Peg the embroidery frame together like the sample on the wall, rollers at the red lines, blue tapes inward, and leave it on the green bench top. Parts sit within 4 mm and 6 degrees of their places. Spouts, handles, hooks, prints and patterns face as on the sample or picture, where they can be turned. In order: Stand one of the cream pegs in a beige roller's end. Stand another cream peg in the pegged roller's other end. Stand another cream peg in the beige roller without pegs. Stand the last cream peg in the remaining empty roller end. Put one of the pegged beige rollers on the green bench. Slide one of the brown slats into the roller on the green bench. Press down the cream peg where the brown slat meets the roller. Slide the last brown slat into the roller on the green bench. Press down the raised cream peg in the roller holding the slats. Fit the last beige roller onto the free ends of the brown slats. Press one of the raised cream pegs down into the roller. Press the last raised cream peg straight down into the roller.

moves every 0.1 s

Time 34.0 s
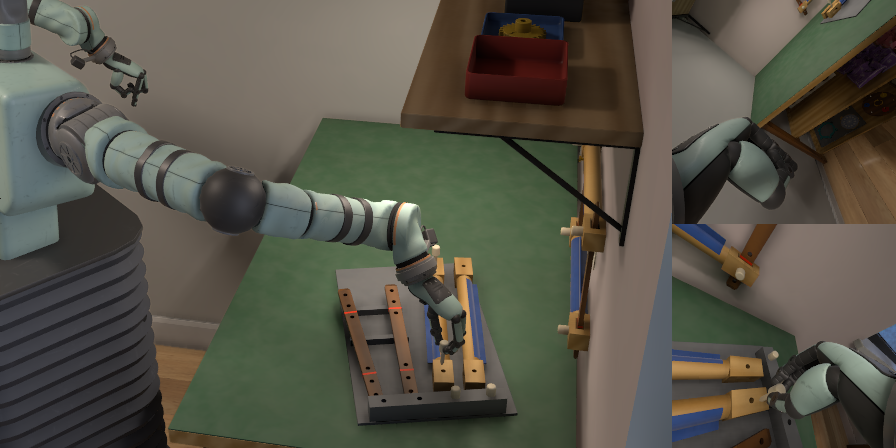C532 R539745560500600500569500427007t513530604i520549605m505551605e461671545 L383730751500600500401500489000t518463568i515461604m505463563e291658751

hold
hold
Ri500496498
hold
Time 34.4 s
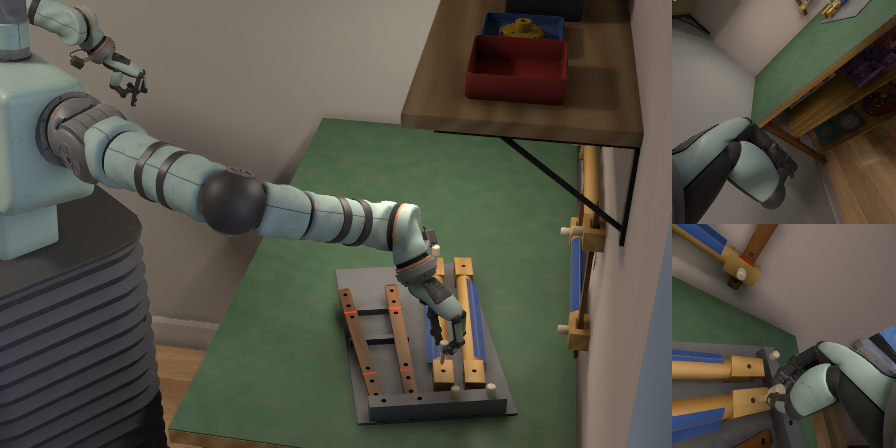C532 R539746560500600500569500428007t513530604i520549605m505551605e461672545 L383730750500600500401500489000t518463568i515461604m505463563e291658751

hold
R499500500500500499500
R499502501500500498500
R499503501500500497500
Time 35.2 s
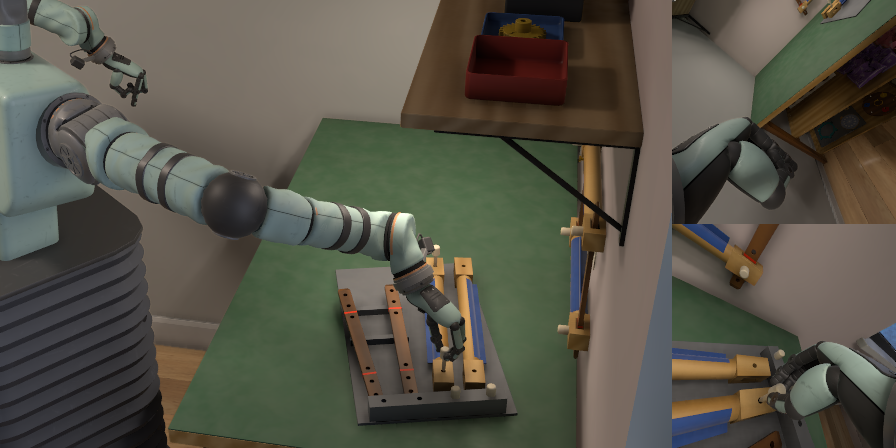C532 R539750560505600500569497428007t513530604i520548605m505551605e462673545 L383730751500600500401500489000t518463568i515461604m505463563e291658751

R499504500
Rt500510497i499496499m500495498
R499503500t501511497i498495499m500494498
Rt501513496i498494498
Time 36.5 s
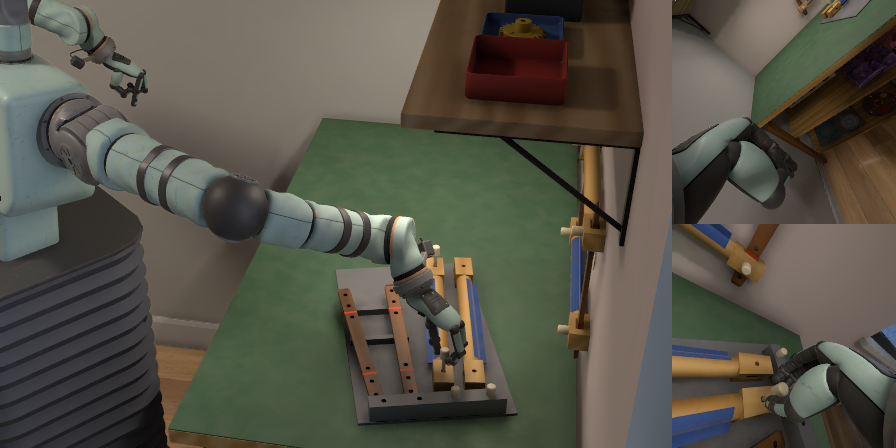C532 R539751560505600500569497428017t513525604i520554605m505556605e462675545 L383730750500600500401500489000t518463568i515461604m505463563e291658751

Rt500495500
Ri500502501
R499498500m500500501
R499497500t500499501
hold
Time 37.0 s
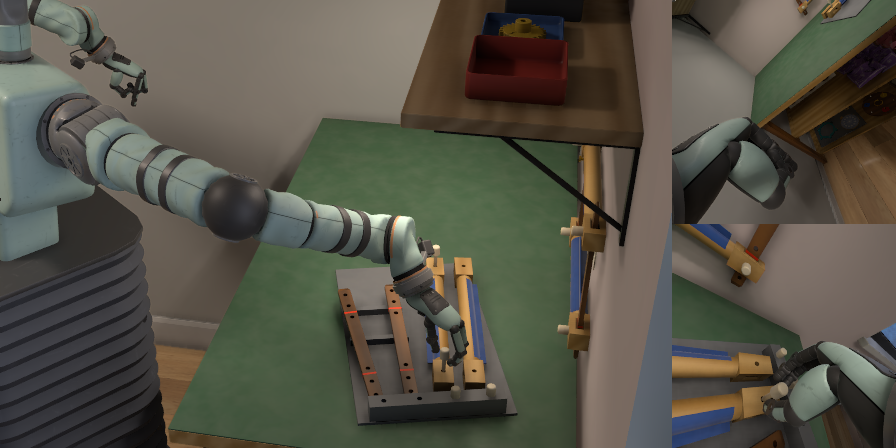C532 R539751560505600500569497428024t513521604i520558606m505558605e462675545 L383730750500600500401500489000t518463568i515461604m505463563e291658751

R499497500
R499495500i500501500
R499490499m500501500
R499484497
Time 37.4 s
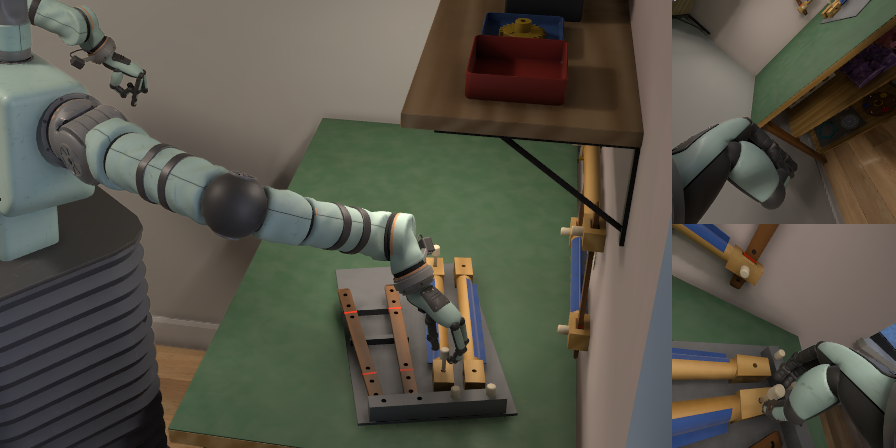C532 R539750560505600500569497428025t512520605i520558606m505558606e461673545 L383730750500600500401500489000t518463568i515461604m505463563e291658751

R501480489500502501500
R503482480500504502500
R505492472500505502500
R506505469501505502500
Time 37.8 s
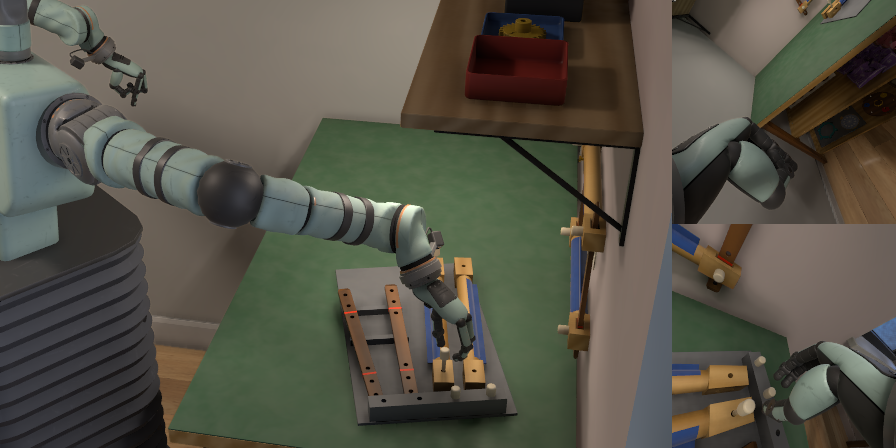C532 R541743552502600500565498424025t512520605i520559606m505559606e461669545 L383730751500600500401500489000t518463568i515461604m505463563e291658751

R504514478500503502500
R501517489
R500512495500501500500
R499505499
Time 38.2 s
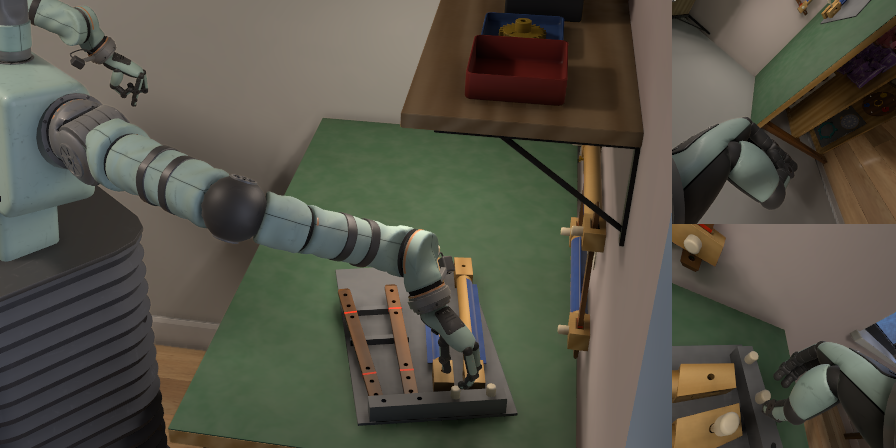C532 R543750546500600500563500422025t512520605i520559606m505559606e462675545 L383730750500600500401500489000t518463568i515461604m505463563e291658751

hold
hold
hold
hold
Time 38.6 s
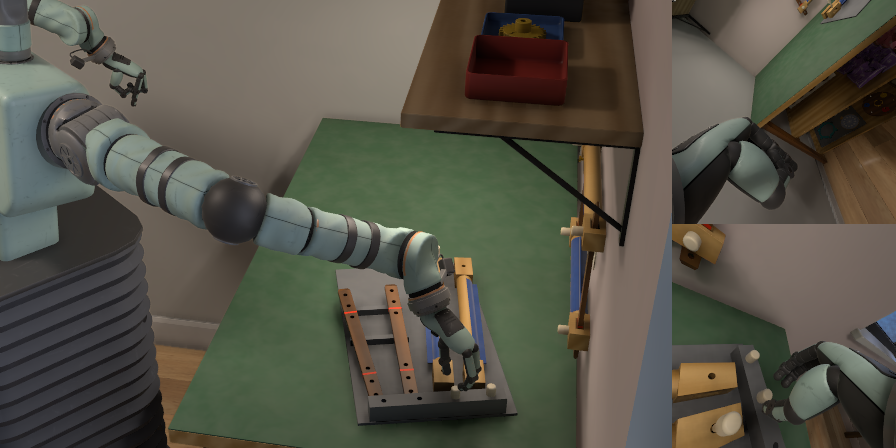C532 R542750546500600500563500422025t512520605i520559606m505559606e462676545 L383730750500600500401500489000t518463568i515461604m505463563e291658751

R499502499
R499506499
R499510499
R500512499t500504500i500496500m500496500
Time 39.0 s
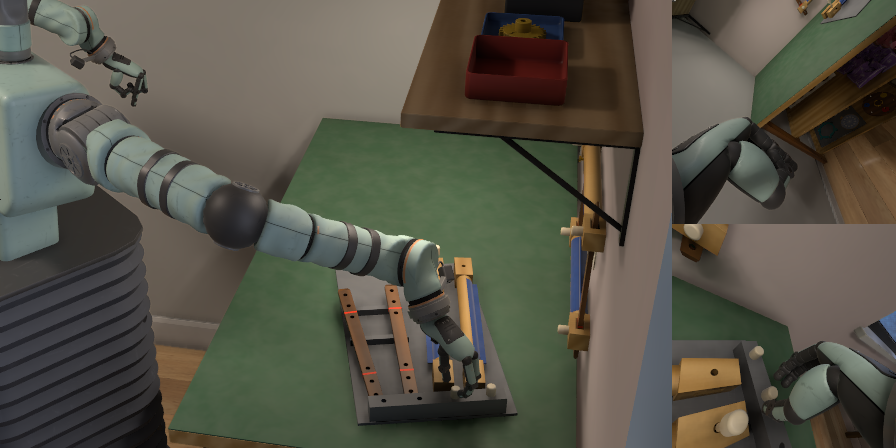C532 R543754545500600500563500422025t512521605i520558606m505559606e462678546 L383730750500600500401500489000t518463568i515461604m505463563e291658751

R500509499t500506500i500494500m500491500
R499505500t500506500i500494500m500494500
Rt500506500i500493500m500494500
Rt500502499i500498499m500498499
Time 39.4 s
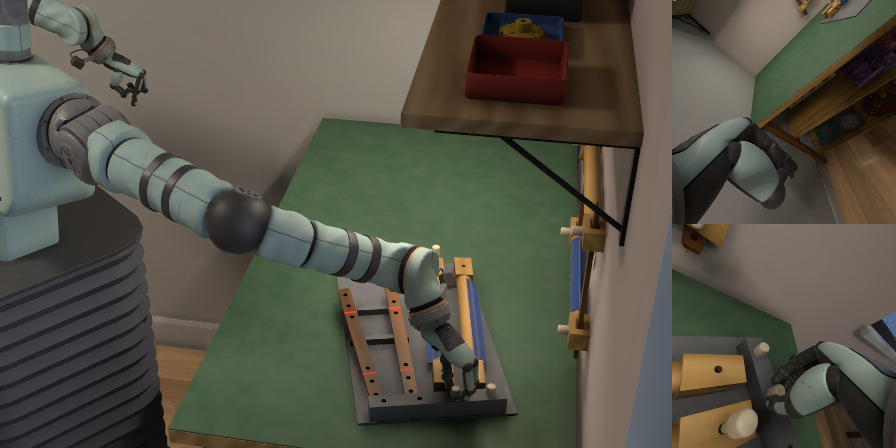C532 R543757545500600500563500422011t513527605i520551606m505551606e462681546 L383730750500600500401500489000t518463568i515461604m505463563e291658751

Rt501507498i500496499m500496499
Rt501512496i499494498m500493497
hold
R499496500
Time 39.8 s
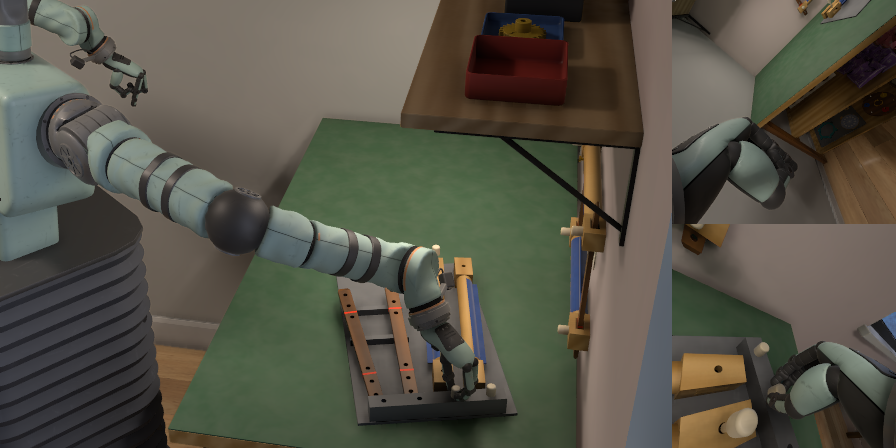C532 R543757545500600500563500422007t513529604i520549605m506550605e462681546 L383730750500600500401500489000t518463568i515461604m505463563e291658751

R499489500
R499483500
R500477503500499500500
R504474509500498500500
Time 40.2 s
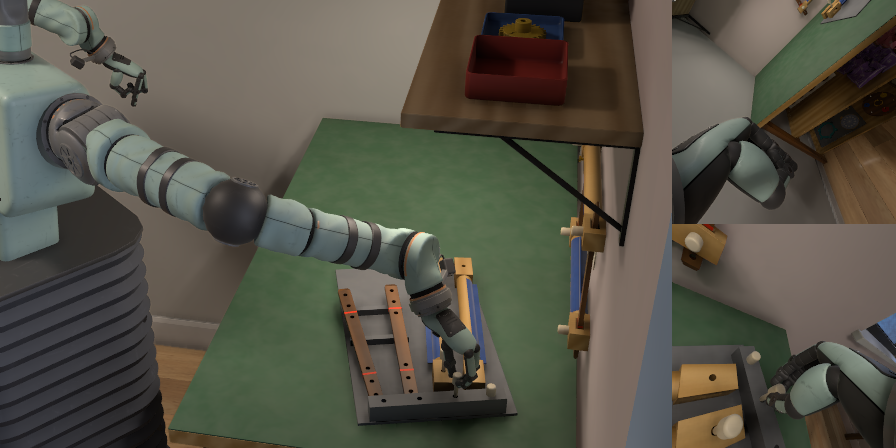C532 R543751546500600500563500422007t513529604i520549605m506550605e462676545 L383730750500600500401500489000t518463568i515461604m505463563e291658751

R511479520500496500500
R517486528500494500500
R516494528500494500500
R513500523500495499500
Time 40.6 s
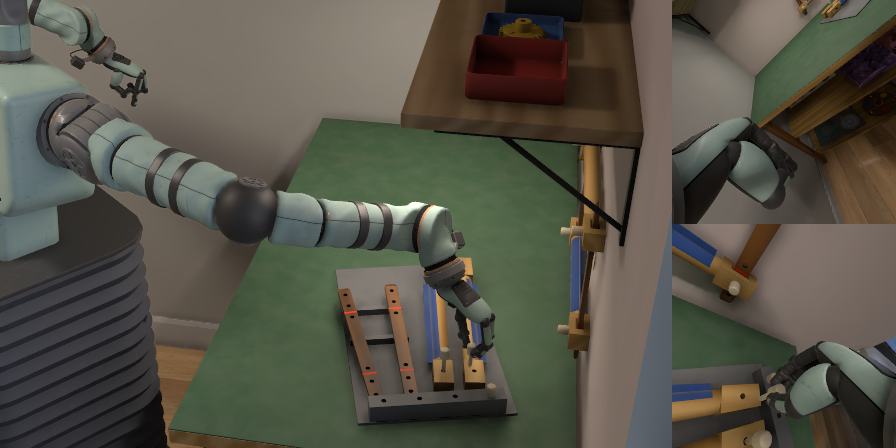C532 R549745557500600500569500427007t513529604i520549605m506550605e465679550 L383730751500600500401500489000t518463568i515461604m505463563e291658751

R507502512
R501501503
hold
hold
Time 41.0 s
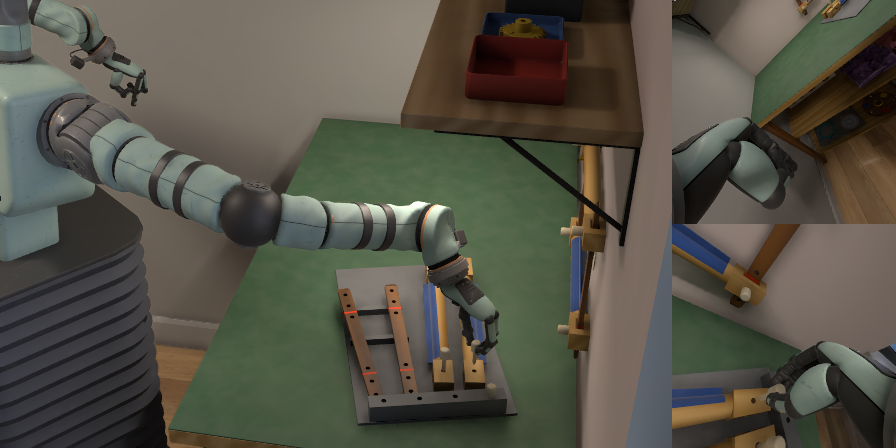C532 R551746560501600500570500429007t513529604i520549605m506550605e466681552 L383730750500600500401500489000t518463568i515461604m505463563e291658751

R499498500
hold
hold
R499500500
R499502500
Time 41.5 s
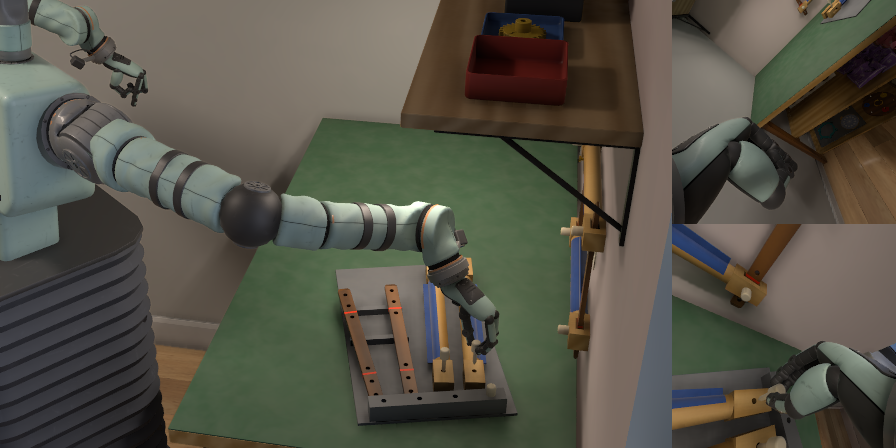C532 R551746560501600500570500429007t513529604i520549605m506550605e466682552 L383730751500600500401500489000t518463568i515461604m505463563e291658751

R499503500499500500500
R500504501
R499505501
R499505500
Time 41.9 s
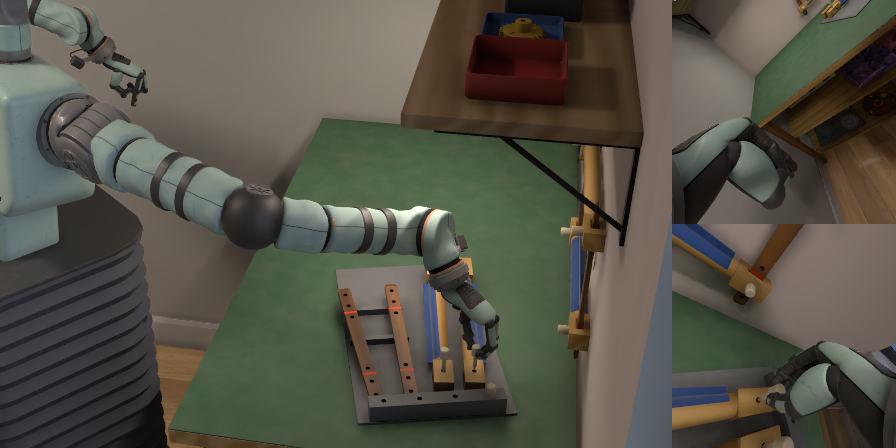C532 R552749560500600499570499429007t513529604i520549605m506550605e467684553 L383730750500600500401500489000t518463568i515461604m505463563e291658751

R499505500
R499504500
Rt500512496i499495498m499493497
Rt500513496i499494498m499492497
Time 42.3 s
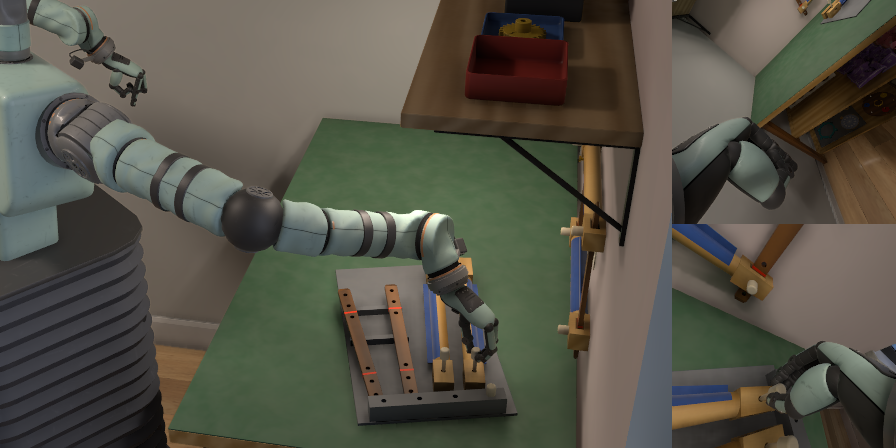C532 R552750560501600499570499429007t513529604i520548605m506550605e467685553 L382730751500600500401500489000t518463568i515461604m505463563e291658751

Rt500514495
Ri499494498
Rt500511496i499496498m500494497
Rt500503499i500499499m500498499
Rt500499500i500501500m500501500
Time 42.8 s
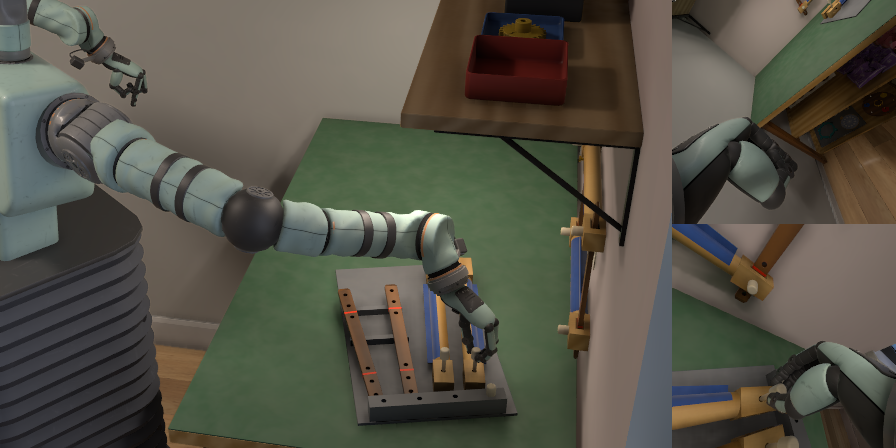C532 R552750560501600499570499429007t513529604i520548605m505550605e467685553 L382730751500600500401500489000t518463568i515461604m505463563e291658751

Rt500499500i500501500m500501500
Rt500498500i500502500m500502500
Rt500498500i500503500m500502500
Rt500494500i500507500m500506500
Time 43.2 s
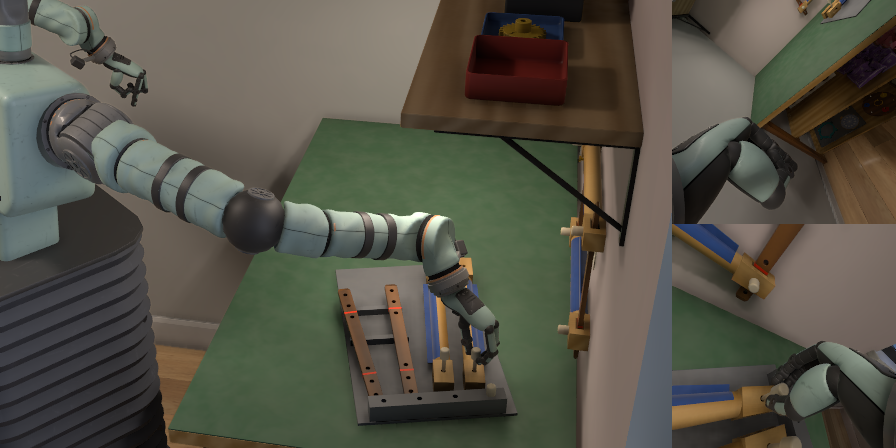C532 R552751560501600499570499429011t512527604i520550605m505552605e467685553 L383730751500600500401500489000t518463568i515461604m505463563e291658751

Rt500493500i500507500
Rt500495500
hold
Ri500501501
R499497500i500501501
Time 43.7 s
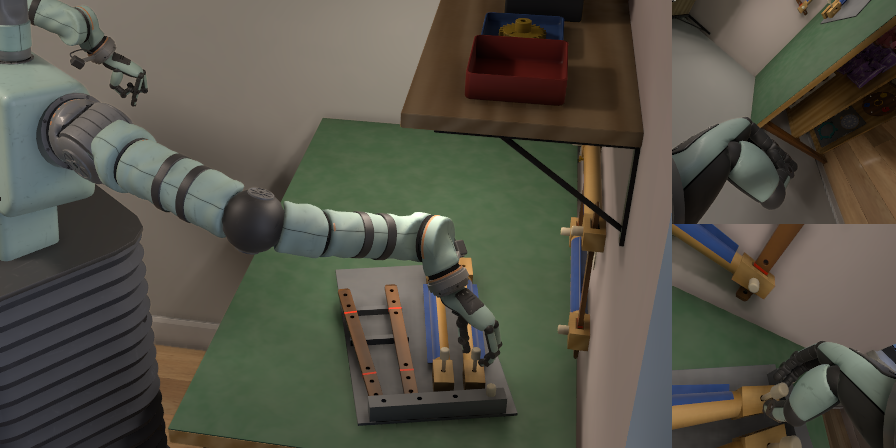C532 R552751560501600499570499429024t512521604i520557605m505558605e467685553 L383730750500600500401500489000t518463568i515461604m505463563e291658751

hold
R499497500
R499496500t500499500m500501500
R499490499
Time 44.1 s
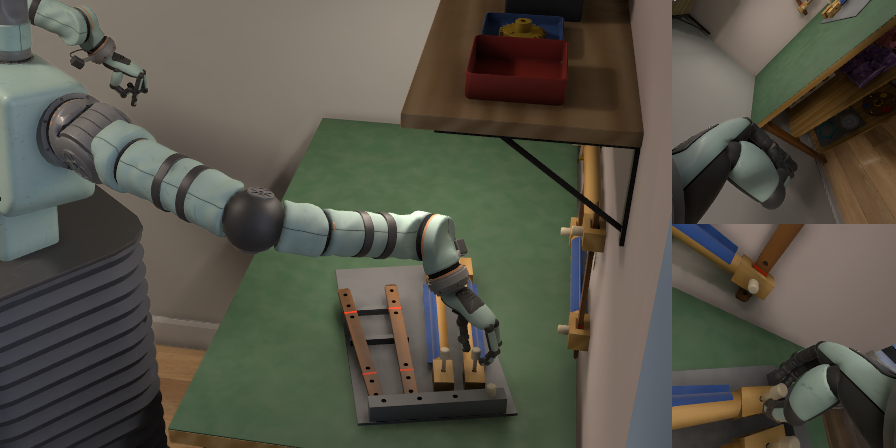C532 R552750560501600499570499429024t512521604i520558606m505558605e467685553 L383730750500600500401500489000t518463568i515461604m505463563e291658751

R499483497
R502480489500502500500
R505482480500503500500
R507493473500504500500
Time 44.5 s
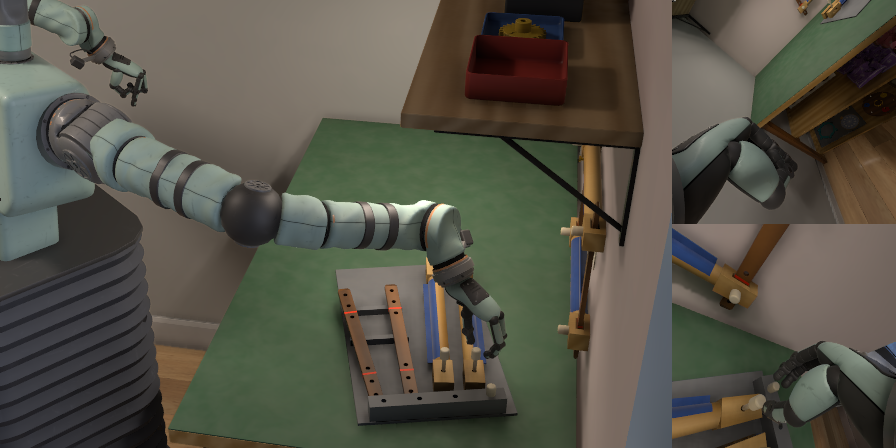C532 R553743556500600499569499427026t512520604i520558606m505559605e467681552 L383730751500600500401500489000t518463568i515461604m505463563e291658751

R508506472501504500500
R506516481
R502519491500501499500
R500511497
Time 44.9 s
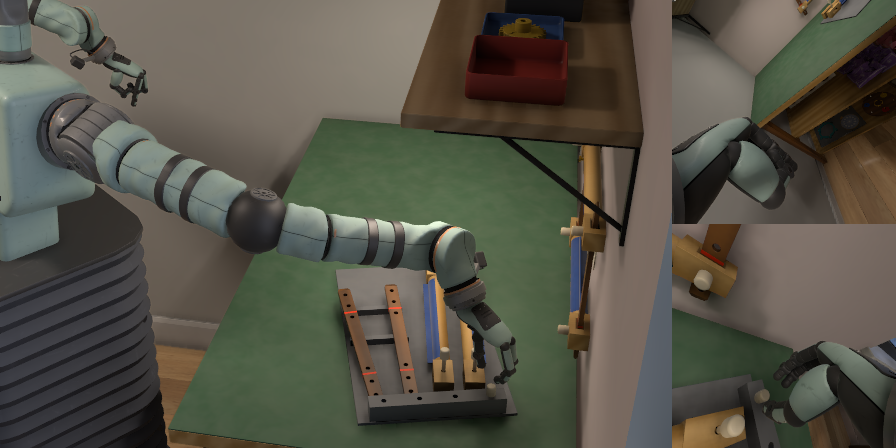C532 R556750547500600501566500425026t512520604i520558606m505559605e468687556 L383730750500600500401500489000t518463568i515461604m505463563e291658751

hold
R498498500
hold
R499499500
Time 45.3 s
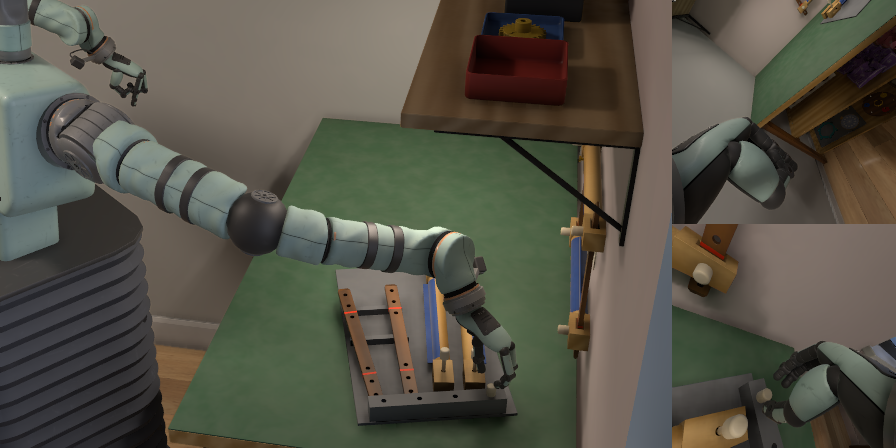C532 R556751547501600500566500425026t512520604i520558606m505559605e468687556 L383730750500600500401500489000t518463568i515461604m505463563e291658751

R500502500
R500505499
R499509499
R499512500t500502500i500496500m500498500
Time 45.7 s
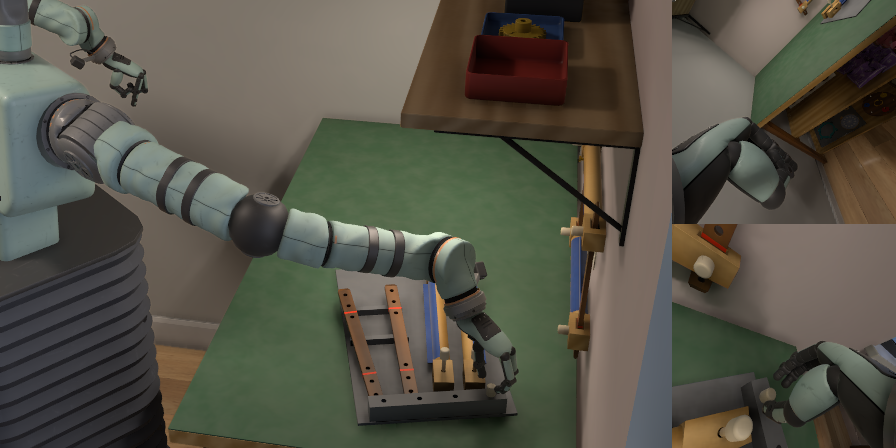C532 R557754547501600500566500425026t512520604i520558606m505559605e469689557 L383730750500600500401500489000t518463568i515461604m505463563e291658751

R499509500t500508500i500494500m500492500
R499504500t500510500m500490500
Rt500504500i500494500m500495500
Rt500503500i500495500m500496500
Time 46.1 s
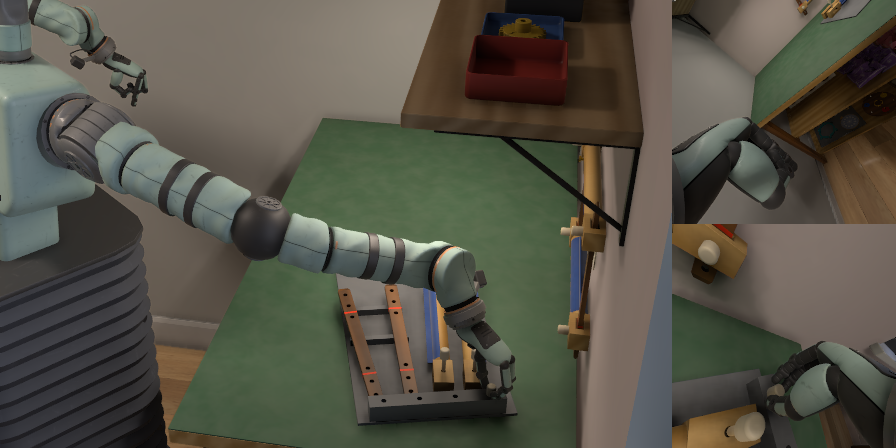C532 R557757547501600500566500425012t512527604i520552606m505551605e469691559 L383730750500600500401500489000t518463568i515461604m505463563e291658751

Ri500498499m500499499
Rt501507498i499497498m500496498
Rt501508497
R499496500t501508497i499497499
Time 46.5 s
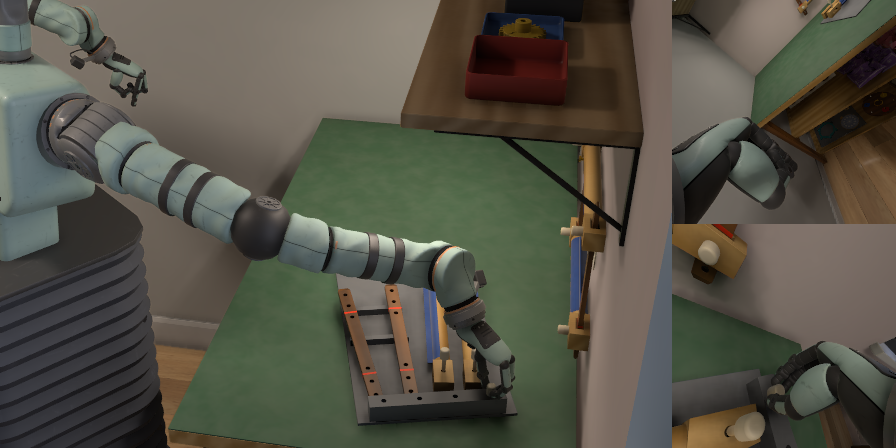C532 R557757547501600500566500425009t513528604i520549605m505550605e469691559 L383730750500600500401500489000t518463568i515461604m505463563e291658751

R499490500t501509497m500495498
R498482500i499496499
R498474500
R499468500t500509497i499495498m500494498
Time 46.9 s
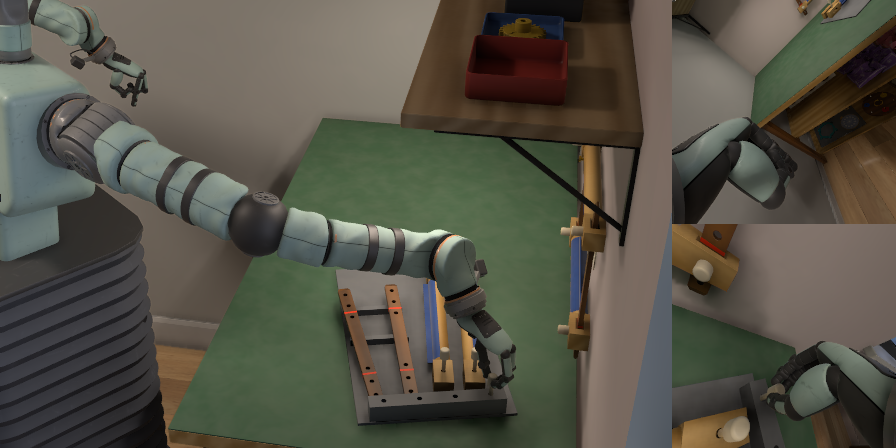C532 R557750547501600500566499425008t513529604i520549605m505550605e468687556 L383730750500600500401500489000t518463568i515461604m505463563e291658751

R499465501
R498465505500499501500t500510497
R498472517500496501500
R499481529500492500500
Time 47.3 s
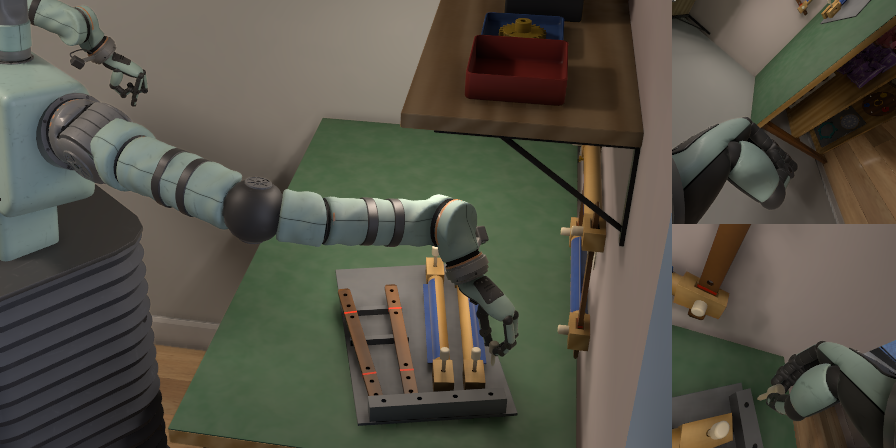C532 R557737549500600500567500426008t513529604i519549604m506550605e468680553 L383730750500600500401500489000t518463568i515461604m505463563e291658751

R499490541500489500500e501493502
R498497549500487500500t500511496m499494497
R498499551501486500500t500512496m499493497
R498499552501486500500t501513496i499495499
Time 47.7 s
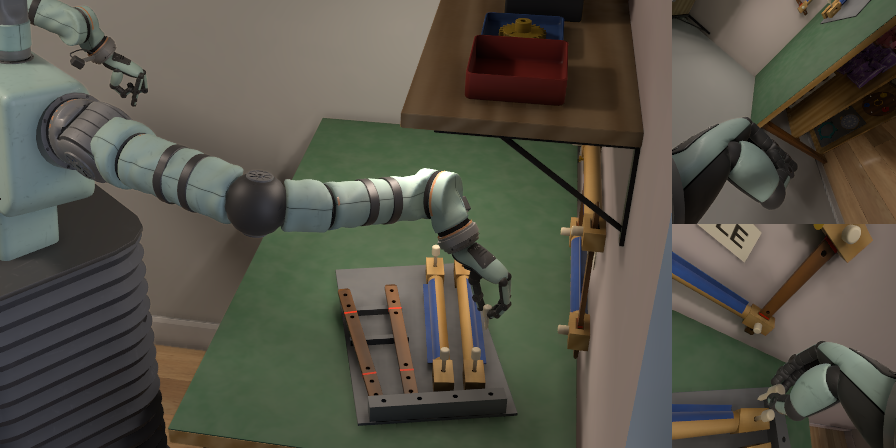C532 R556735571500600500580500441007t513529604i519549604m505550605e469679555 L383730751500600500401500489000t518463568i515461604m505463563e291658751

R498499552501486500500
R498499552501486500500
R498498552500486500500i499494498
R498499552500486500500
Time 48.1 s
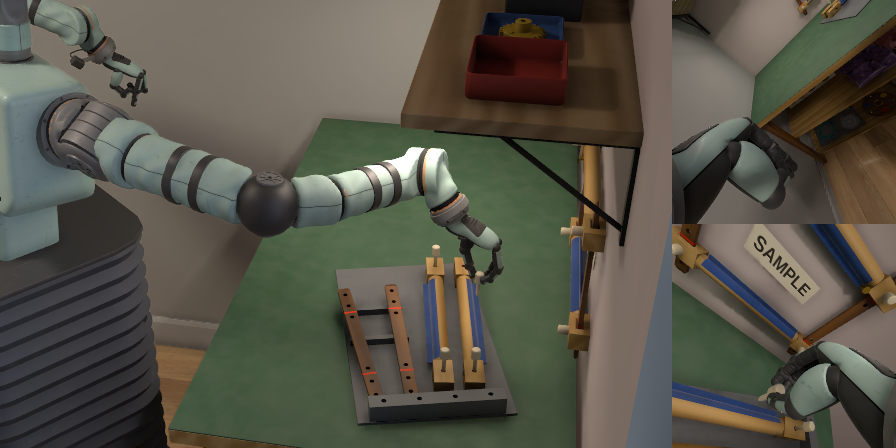C532 R555735594500600500591500459007t513530604i519549605m505550605e472683561 L383730750500600500401500489000t518463568i515461604m505463563e291658751

R499499552501486500500
R499499552501486500500
R498499552500486499500
R498500551500486499500
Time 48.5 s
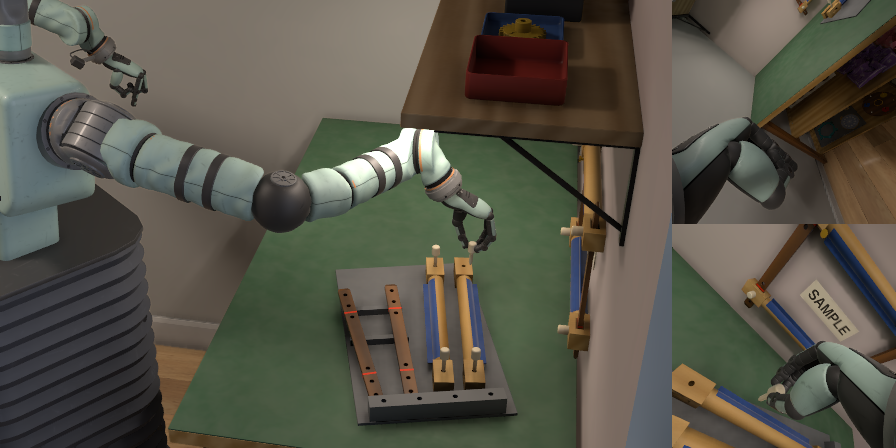C532 R555735618500600500598500480007t513530604i519549605m505550605e476688572 L383730751500600500401500489000t518463568i515461604m505463563e291658751

R498505544501488500500
R498511535501490500500
R498518522500494500500
R499522509500497500500t500512496
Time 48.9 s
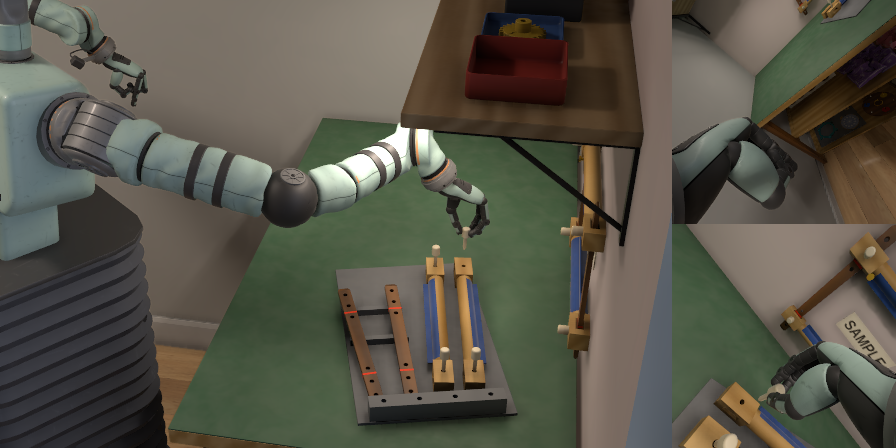C532 R554741634500600500600500495007t513530604i519549605m505550605e478693582 L383730751500600500401500489000t518463568i515461604m505463563e291658751

R499516502
R499508500
R499503499
hold
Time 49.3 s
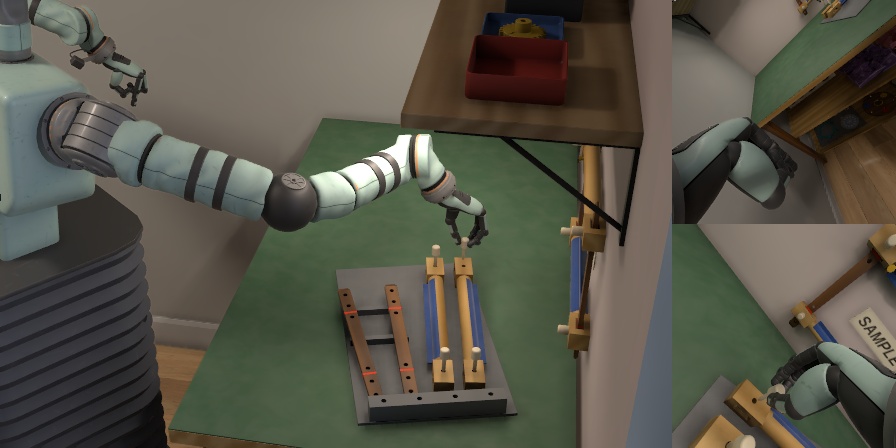C532 R554746635500600500600500496007t512530604i519549605m505550605e477695583 L383730751500600500401500489000t518463568i515461604m505463563e291658751

hold
hold
R499500499501500500500
R499502499
R500503499501500500500
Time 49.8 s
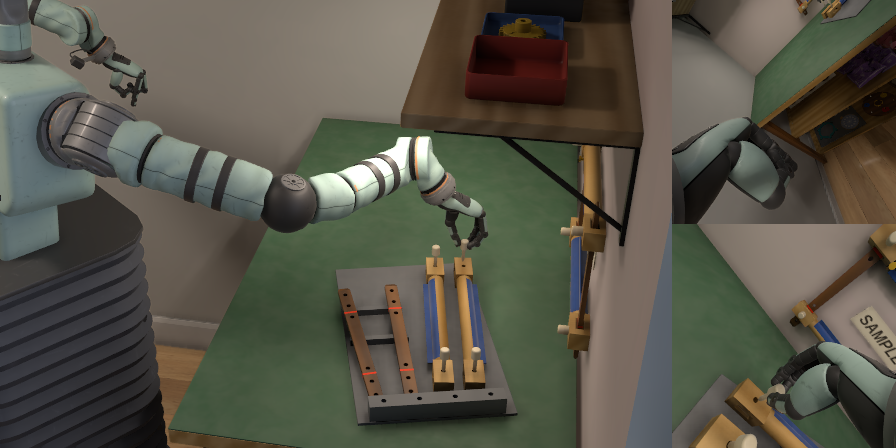C532 R554747635500600501600500496007t512529604i519549605m505550605e477695583 L383730751500600500401500489000t518463568i515461604m505463563e291658751

R500504499
R499505500501500500500
R499505500
R499504499
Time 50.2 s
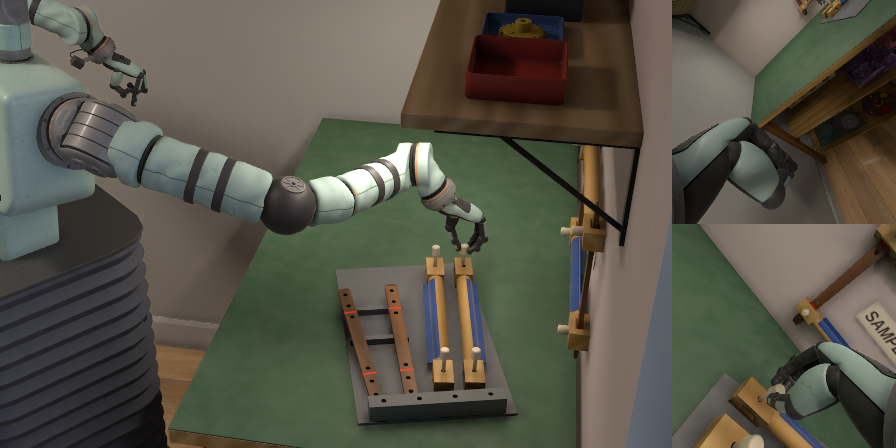C532 R554749635500600502600500496007t512530604i519549605m505550605e477697583 L383730751500600500401500489000t518463568i515461604m505463563e291658751

R499504499
hold
Rt499512495i500495498
hold
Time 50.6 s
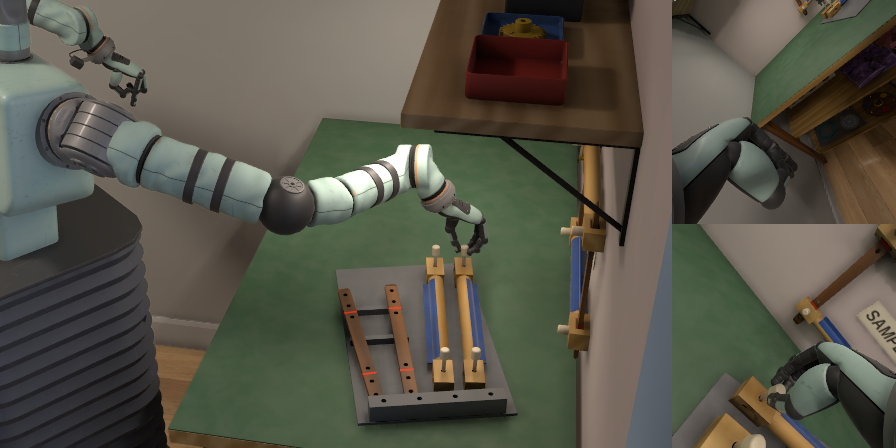C532 R554750635500600502600500496007t512529604i520548605m505550605e477697584 L382730751500600500401500489000t518463568i515461604m505463563e291658751

R499502499
Rt500509497i499497499m500494497
Rt500503499i499499500m500498499
Rt501499500i500501500m500501500
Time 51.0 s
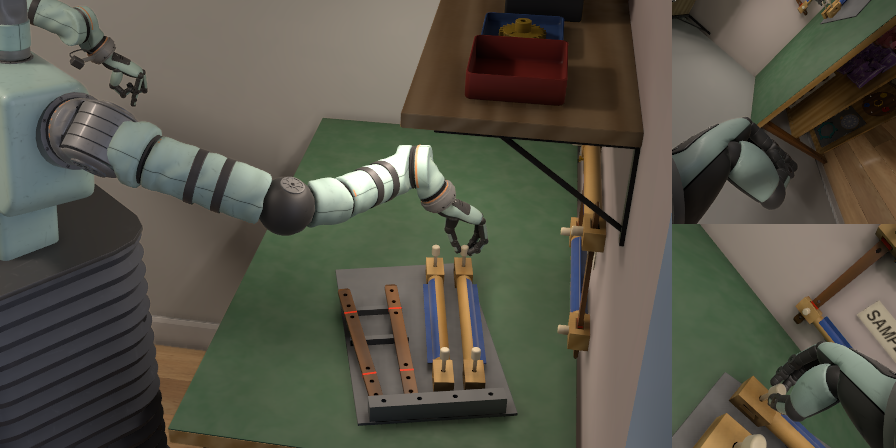C532 R554750635500600502600500496007t511529603i520548605m505550605e477697584 L382730751500600500401500489000t518463568i515461604m505463563e291658751

Rt501499500i500502500
Rt501498500i500502500m500502500
Rt500498500i500503500m500502500
Rt500494500i500506500m500506500
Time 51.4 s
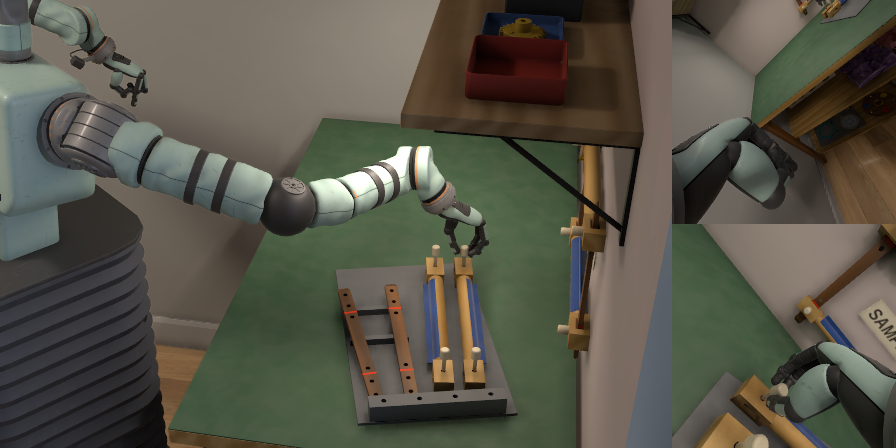C532 R554751635500600502600500496012t512527603i520551605m505553605e476697584 L383730751500600500401500489000t518463568i515461604m505463563e291658751

Rt500494500i500507500
Rt501495501
Ri500503501
hold
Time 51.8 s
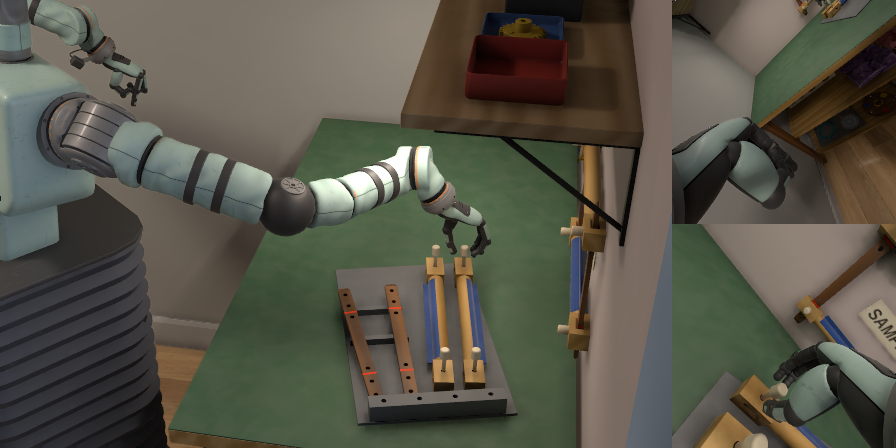C532 R554751635500600502600500496024t513521604i520558606m505558605e476697584 L383730751500600500401500489000t518463568i515461604m505463563e291658751

hold
R499497500
hold
R499495499t500498500i500502500m500502500
R499490499t500495500i500505500m500505500
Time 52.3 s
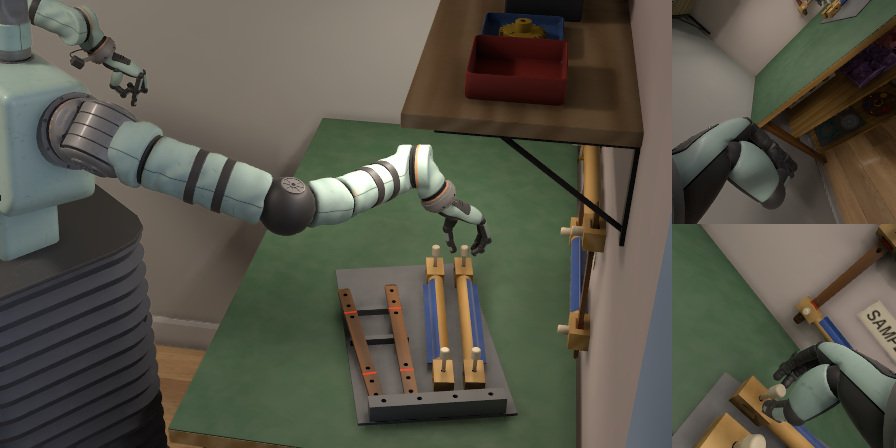C532 R554750635500600502600500496026t513520604i520559606m505559605e477697583 L383730751500600500401500489000t518463568i515461604m505463563e291658751

R499484497e502490497
R498481489500500496500
R497481479500500492500
R496488467499500488500m500501500
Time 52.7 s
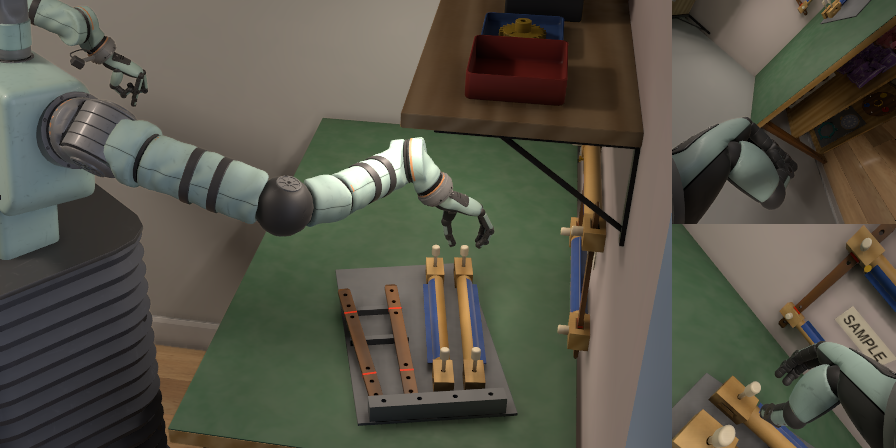C532 R554742628509600502600492496034t513516604i520563606m505563605e476693576 L383730751500600500401500489000t518463568i515461604m505463563e291658751

R495496458498501484500
R494500454498500482500
R495501455499500482500
R495503457499500483500
